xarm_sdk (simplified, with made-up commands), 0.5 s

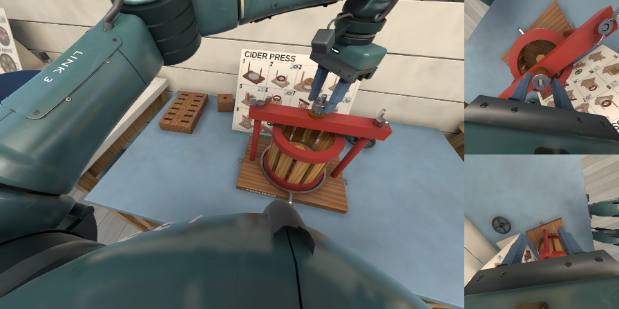R 441 -357 1036, 0 1 -100, -98 19 0, 64. L 478 -94 1000, 1 0 -100, 81 59 0, 43. Base. Head 14 51. Camera 103 19 1220, 61 16 -77, 25 -97 0
right.set_servo_cartesian([440.6, -357.3, 1036.4, 179.8, 0.6, -100.8])
right.set_gripper_position(494)
left.set_servo_cartesian([477.7, -94.3, 999.9, 179.8, 0.3, 126.3])
left.set_gripper_position(330)
base.move(0.0, 0.0, 0.0)
head.move(14.2, 50.7)

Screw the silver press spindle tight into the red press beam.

right.set_servo_cartesian([440.6, -357.2, 1036.5, 179.8, 0.5, -100.8])
left.set_servo_cartesian([477.6, -94.3, 999.9, 180.0, 0.7, 168.5])
base.move(-0.2, 0.1, 0.0)
